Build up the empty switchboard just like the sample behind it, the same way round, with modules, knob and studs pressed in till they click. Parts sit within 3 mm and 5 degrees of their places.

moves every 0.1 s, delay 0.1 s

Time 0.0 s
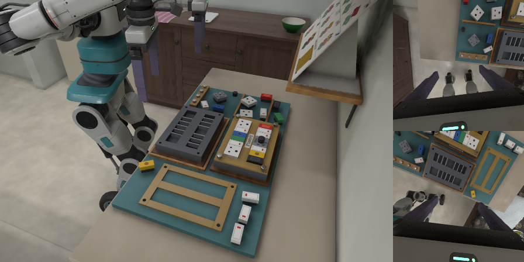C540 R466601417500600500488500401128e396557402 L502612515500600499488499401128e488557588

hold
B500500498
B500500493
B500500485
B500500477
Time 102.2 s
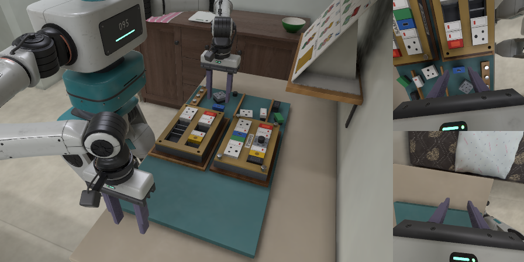C540 R461643335500600500407500537056e386578336 L519645467500600499407500537059e520577543

L500515500e500508499
L500509499e501501497
Re500501500 L501503499e500499499
hold
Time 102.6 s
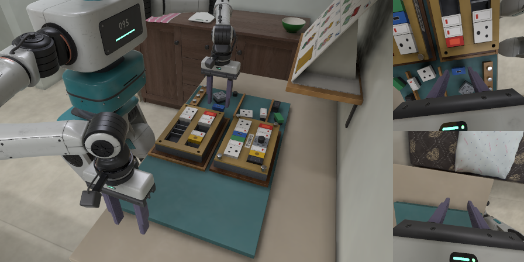C540 R461643335500600500407500537056e386579336 L519651468500600500407500537059e520580543

hold
hold
L500504500
L500507501
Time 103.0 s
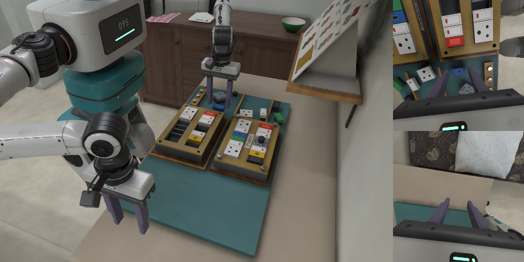C540 R461643335500600500407500537056e386578336 L519652468500600500407500537059e520580543

L500508501
L500507500
L500504499500501500500
hold
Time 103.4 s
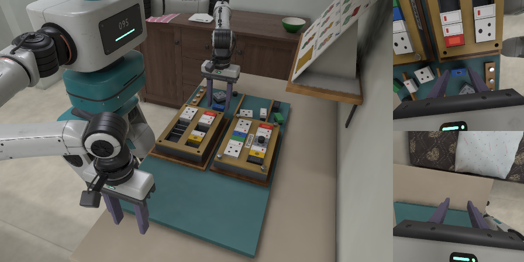C540 R461643335500600500407500537056e386578336 L519655468500600500407500537059e520582543

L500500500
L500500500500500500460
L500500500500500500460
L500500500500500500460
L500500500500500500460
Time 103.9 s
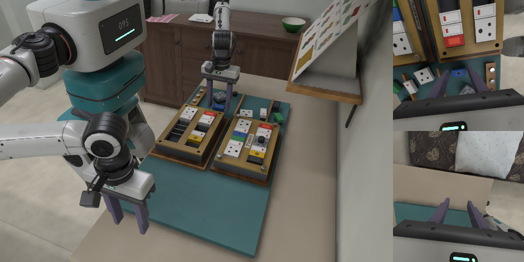C540 R461643335500600500407500537056e386578336 L519655468500600500407500537050e520582543

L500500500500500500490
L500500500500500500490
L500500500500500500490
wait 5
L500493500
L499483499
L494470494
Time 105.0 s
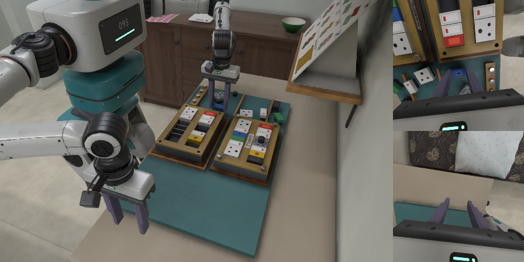C540 R461643335500600500407500537056e386578336 L519654468500600500407500537044e520581543

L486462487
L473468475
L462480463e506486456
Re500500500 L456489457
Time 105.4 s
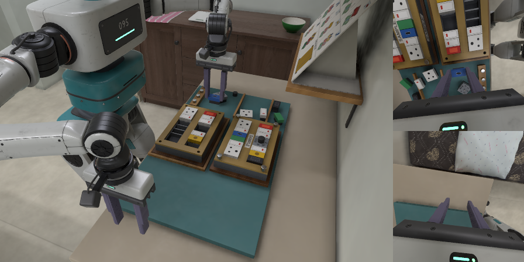C540 R461643335500600500407500537056e386578336 L513640462500600500407500537044e521576536

L455494457
L458496460
L464498466
L477502478
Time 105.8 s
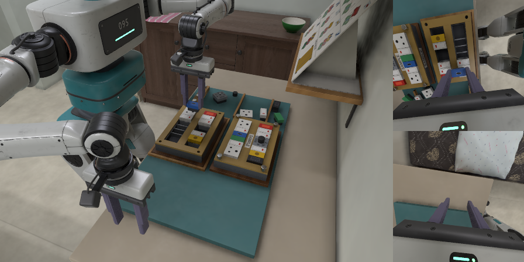C540 R461643335500600500407500537056e386578336 L493636443501600501407500537044e521571512

L489507490
L497513497
L500516499
L500513500
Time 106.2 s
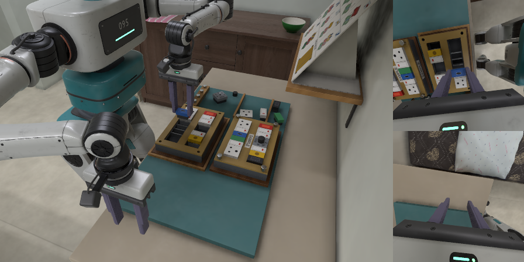C540 R461643335500600500407500537056e386578336 L487639437500600500407500537044e520573504

L500508500
hold
hold
hold
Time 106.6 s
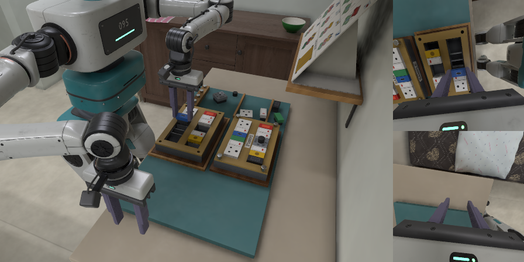C540 R461643335500600500407500537056e386578336 L487643437500600500407500537044e520575504

L501502500500499500500
L501505500
L501506500
L500506500
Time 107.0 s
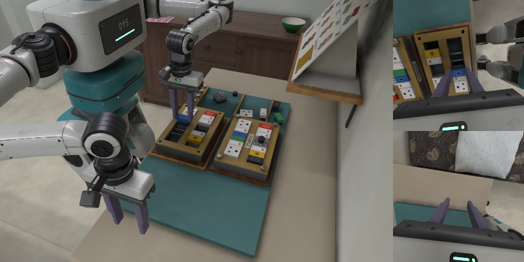C540 R461643335500600500407500537056e386578336 L487645437500600500407500537044e520576504

L500504500
hold
hold
L500505500
L500509500
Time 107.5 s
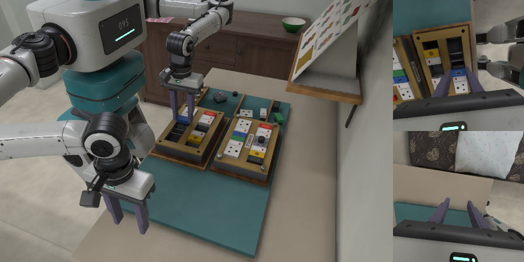C540 R461643335500600500407500537056e386578336 L487646437500600500407500537044e520577504

L500512500
L500513500
L500516500
L500519500
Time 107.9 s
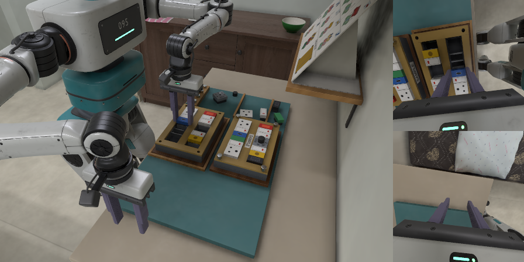C540 R461643335500600500407500537056e386578336 L487648437501600500407501537044e520578504

hold
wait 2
L500508500
L500502500500500501512
L500500500
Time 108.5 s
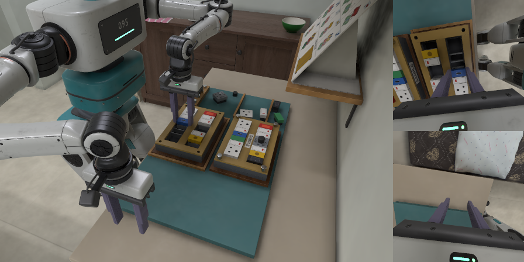C540 R461643335500600500407500537056e386578336 L487649437501600500407501537044e520578504

hold
hold
hold
hold
